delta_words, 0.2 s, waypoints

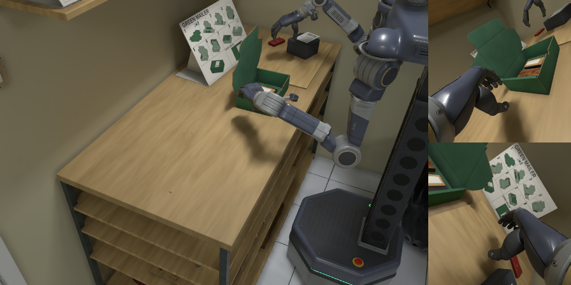R 329 798 1730, -9 99 12, -100 -9 4, 72, tips 15 3 124, 21 90 126, 4 90 125, -13 90 122, -27 89 109. L 147 848 1271, -15 87 48, 26 50 -83, 45, tips 15 -17 124, 21 -77 125, 4 -77 125, -13 -78 121, -28 -80 109. Base. Camera 1762, 0 64 77, 100 0 0

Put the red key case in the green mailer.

R right 3 down 3 away 63 tipnear 2 cw 14 tipright 1 close 1t500500500i500500500m500500500r500500500l499503498 L right 0 open 1t500500500i500499500m500500500r500500500l500500500 B500500500
